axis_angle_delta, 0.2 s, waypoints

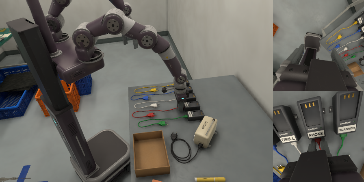R 378 -514 799, 1 -1 -100, -63 -78 0, 20. L 408 -79 1070, 0 0 -100, 0 -100 0, 94. Camera -324 -1041 1605, 48 63 -61, 74 -66 -11

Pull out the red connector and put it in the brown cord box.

right position: -3.8 2.7 6.8; rotation: 0.74 0.68 -0.03 1.5; gripper: 0.0
left position: -0.1 0.1 0.0; rotation: -0.69 -0.72 -0.01 0.2
